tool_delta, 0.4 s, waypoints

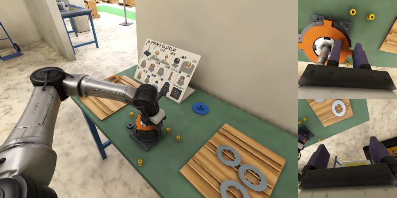R 320 176 109, 0 100 0, 52 0 -86, 94. L 29 488 404, 23 96 15, 71 -6 -70, 29. Base. Camera 612, 0 65 76, 100 0 0

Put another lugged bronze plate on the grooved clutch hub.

R500500500 L499499502500500500515 B500500500
